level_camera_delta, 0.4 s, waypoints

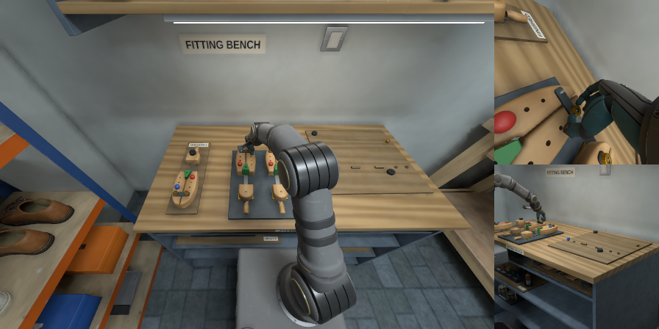R 12 563 567, 2 100 -1, -27 1 96, 12, tips 14 22 90, 15 56 92, 6 37 59. Base. Head 0 49. Camera 622, 0 76 65, 100 0 0

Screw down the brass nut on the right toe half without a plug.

R499496502500400502500t500500500i500500500m500500502 B500500500
